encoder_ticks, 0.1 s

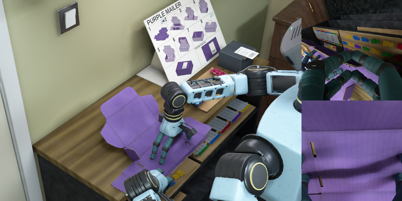R joints 64 9 -75 83 63 -96 -26, 456 20 807, 0 0 -100, -7 100 0, 112, tips 18 -78 124, 19 78 123, -19 79 124, -19 -78 123. L joints -31 51 16 136 82 -66 -68, 348 198 842, 28 -64 -71, 13 76 -64, 0, tips 19 6 131, 19 -7 130, -19 -6 130, -19 7 131. Torso joints 632. Base. Camera -275 907 1879, 54 -58 -61, -73 -69 1
2778,2154,1195,2988,2768,954,1753,112,18,-78,124,19,78,123,-19,79,124,-19,-78,123,1690,2633,2232,3601,2983,1299,1270,0,19,6,131,19,-7,130,-19,-6,130,-19,7,131,632,0,0,2048

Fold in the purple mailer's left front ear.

2773,2153,1189,2978,2763,962,1748,112,18,-77,125,19,76,124,-19,77,125,-19,-77,125,1685,2590,2188,3578,2908,1395,1165,0,19,4,129,19,-4,128,-19,-3,129,-19,3,129,631,0,0,2048
